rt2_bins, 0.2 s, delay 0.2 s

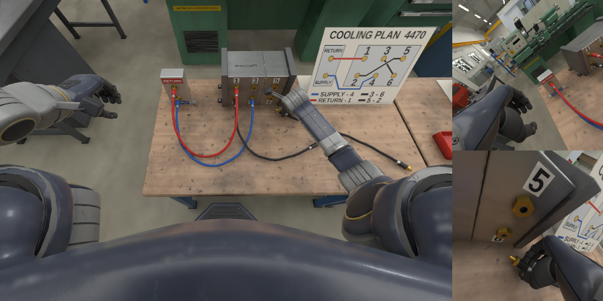R 572 -270 875, 1 0 -100, 86 -51 0, 12, tips 16 32 125, 21 60 126, 3 59 125, -13 56 123, -28 55 110. L 383 300 1154, 20 0 -98, -98 -1 -20, 26, tips 15 -26 124, 21 -67 125, 4 -67 125, -13 -68 121, -27 -70 109. Base. Head 0 66. Camera 92 1 1521, 41 0 -91, 0 -100 0

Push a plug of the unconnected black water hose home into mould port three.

0 129 128 132 128 128 128 255 128 128 128 128 128 128 128 128 128 128 128 128 128 128 128 128 128 128 128 128 128 187 128 128 128 128 128 128 128 128 128 128 128 128 128 128 128 128 128 128 128 128
